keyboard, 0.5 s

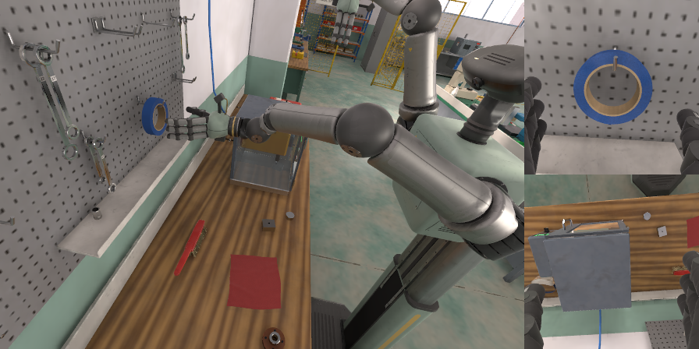R 324 127 1127, 0 100 0, -15 0 -99, 126, tips 0 -75 145, 23 74 147, 0 74 147, -23 74 147. L -188 358 706, -99 5 13, 13 2 99, 126, tips 0 74 145, 23 -73 147, 0 -73 147, -23 -73 147. Camera 935, 9 60 80, 99 -15 0

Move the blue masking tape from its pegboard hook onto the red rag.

R> a1 L> a64 f9 w12 x5 thumb 0 -1 -2 index 0 3 -1 middle 0 3 -1 ring 0 3 -1
